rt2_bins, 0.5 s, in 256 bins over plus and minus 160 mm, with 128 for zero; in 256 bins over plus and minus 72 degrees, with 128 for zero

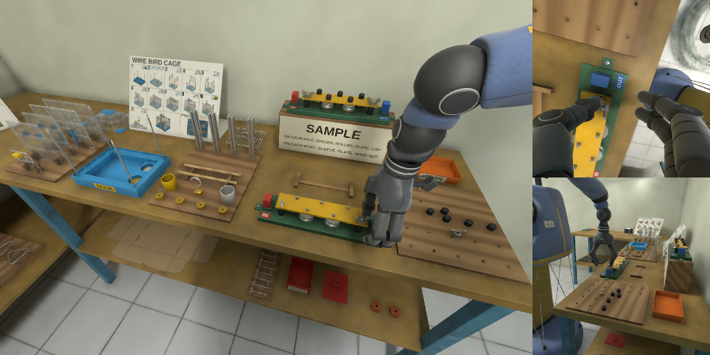R 559 -84 67, 0 1 -100, -96 -27 0, 57, tips 0 -44 178, 15 36 178, -15 35 178. Camera 136 27 545, 69 27 -67, 36 -93 0

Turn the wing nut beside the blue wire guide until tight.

0 126 128 128 128 128 128 184 128 127 128 128 128 128 128 128 128
